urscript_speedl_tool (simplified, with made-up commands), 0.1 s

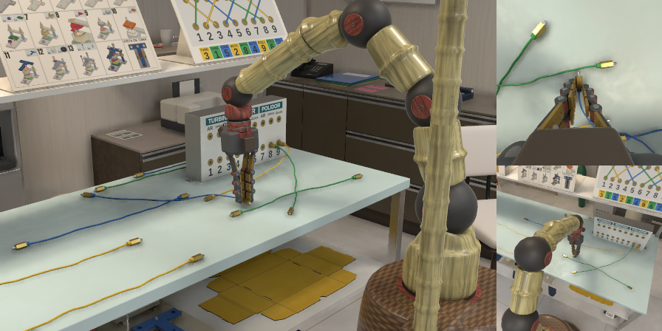R -13 615 1667, 5 100 -7, -81 0 -59, 13. Base. Camera 1467, 0 30 95, 100 0 0

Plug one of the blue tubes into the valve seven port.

speedl(in_tool([0.028, -0.043, -0.109, -0.06, 0.02, 0.57]), a=5)
rq_move(255)
set_base([0.000, 0.000, 0.00])
